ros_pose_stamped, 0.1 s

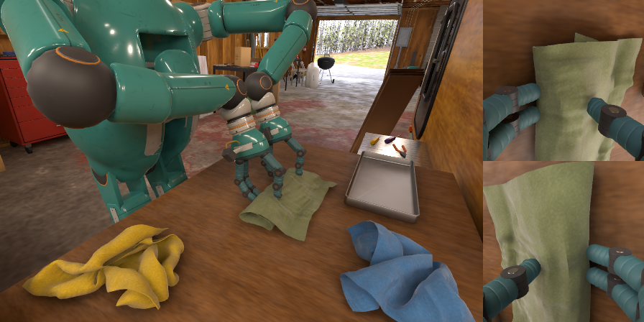R 441 -47 832, 44 0 -90, -90 -1 -44, 40, tips 0 -29 145, 12 28 147, -12 28 147. L 442 84 832, 45 0 -89, 89 1 45, 40, tips 0 29 145, 12 -28 147, -12 -29 147. Base. Camera 655 -511 1138, -47 78 -41, 85 53 3
right_pose: {position: {x: 0.4410, y: -0.0470, z: 0.8324}, orientation: {x: -0.693, y: 0.685, z: -0.161, w: 0.157}}
right_gripper: {position: 0.0403}
right_thumb: {thumb_x: 0.0000, thumb_y: -0.0293, thumb_z: 0.1455}
right_index: {index_x: 0.0115, index_y: 0.0282, index_z: 0.1468}
right_middle: {middle_x: -0.0115, middle_y: 0.0281, middle_z: 0.1467}
left_pose: {position: {x: 0.4419, y: 0.0842, z: 0.8320}, orientation: {x: 0.684, y: 0.692, z: 0.161, w: 0.164}}
left_gripper: {position: 0.0405}
left_thumb: {thumb_x: 0.0000, thumb_y: 0.0292, thumb_z: 0.1454}
left_index: {index_x: 0.0115, index_y: -0.0283, index_z: 0.1468}
left_middle: {middle_x: -0.0115, middle_y: -0.0285, middle_z: 0.1468}
base: {forward: 0.0000, left: 0.0000, turn_left: 0.000}

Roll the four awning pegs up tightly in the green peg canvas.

right_pose: {position: {x: 0.4433, y: -0.0470, z: 0.8300}, orientation: {x: -0.699, y: 0.691, z: -0.133, w: 0.130}}
right_gripper: {position: 0.0392}
right_thumb: {thumb_x: 0.0000, thumb_y: -0.0283, thumb_z: 0.1455}
right_index: {index_x: 0.0115, index_y: 0.0279, index_z: 0.1467}
right_middle: {middle_x: -0.0115, middle_y: 0.0271, middle_z: 0.1467}
left_pose: {position: {x: 0.4441, y: 0.0842, z: 0.8296}, orientation: {x: 0.690, y: 0.698, z: 0.134, w: 0.136}}
left_gripper: {position: 0.0392}
left_thumb: {thumb_x: 0.0000, thumb_y: 0.0281, thumb_z: 0.1454}
left_index: {index_x: 0.0115, index_y: -0.0281, index_z: 0.1471}
left_middle: {middle_x: -0.0115, middle_y: -0.0275, middle_z: 0.1468}
base: {forward: 0.0001, left: 0.0000, turn_left: 0.000}
